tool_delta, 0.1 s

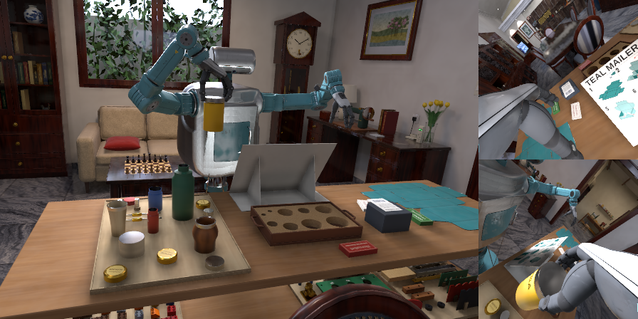R -80 126 1204, 0 100 1, 92 -1 40, 66, tips 15 6 124, 24 87 125, 6 87 125. L 471 240 1515, 0 100 0, -40 0 92, 96, tips 15 12 123, 23 -106 124, 6 -106 125. Base. Camera 1391, 2 28 96, 100 -6 0

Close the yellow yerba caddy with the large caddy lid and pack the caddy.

R500501499500500500485t503543491i498479498m500479496 L500501500 B499497512
